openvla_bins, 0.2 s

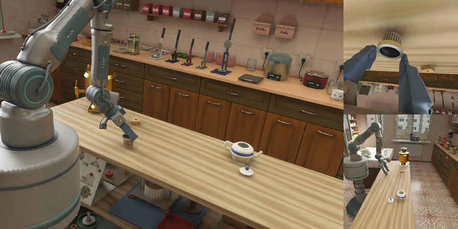R -200 77 1324, 38 62 69, -56 -44 70, 56. Base. Camera 660, 9 -92 -39

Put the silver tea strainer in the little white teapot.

146 116 123 128 129 129 132 128 128 128
